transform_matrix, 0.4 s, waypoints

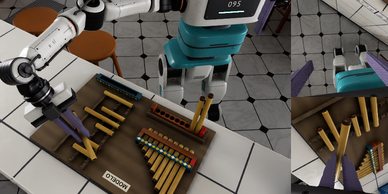R 501 -569 1028, 20 43 -88, -29 88 36, 14. L 289 98 1200, 0 0 -100, 0 -100 0, 128. Base. Camera 894 -470 1668, -62 14 -77, 17 98 4
right matrix: -0.934 -0.294 0.203 0.501 -0.185 0.884 0.429 -0.569 -0.305 0.363 -0.880 1.028; gripper: 0.014
left matrix: 1.000 0.002 0.000 0.289 0.002 -1.000 -0.002 0.098 0.000 0.002 -1.000 1.200; gripper: 0.128
base: 0.000 0.000 0.000

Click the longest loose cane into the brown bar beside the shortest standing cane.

right matrix: -0.871 0.453 0.189 0.489 0.451 0.588 0.671 -0.454 0.193 0.670 -0.717 1.054; gripper: 0.000
base: 0.001 0.000 0.000
